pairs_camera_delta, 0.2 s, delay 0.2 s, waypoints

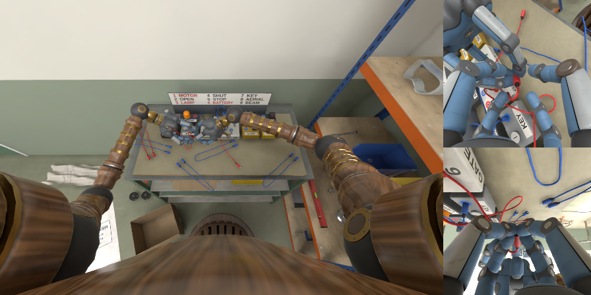R -138 -57 922, -71 35 62, -51 36 -78, 8, tips 0 -13 174, 11 -1 173, 4 15 176, -16 -4 176. L -174 -68 905, 75 37 55, -4 85 -53, 57, tips 0 39 179, 39 0 179, 0 -38 179, -39 0 179. Base. Head 0 60. Camera 919, 0 -50 -87

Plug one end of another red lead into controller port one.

R: position x=+0 y=+1 z=+0 grip=-8 thumb thumb_x=+0 thumb_y=+1 thumb_z=-1 index index_x=-3 index_y=+1 index_z=-1 middle middle_x=-4 middle_y=-8 middle_z=-5 ring ring_x=+9 ring_y=+4 ring_z=-5 | L: position x=+7 y=+4 z=+6 rotation rx=+0.1 ry=-0.1 rz=+0.1 grip=+1 thumb thumb_x=+0 thumb_y=+1 thumb_z=+0 index index_x=+1 index_y=+0 index_z=+1 middle middle_x=+1 middle_y=-1 middle_z=+0 ring ring_x=-1 ring_y=+0 ring_z=+0 | base forward=+0 left=+0 turn_left=+0.0 | head pan=+0.1 tilt=+0.0
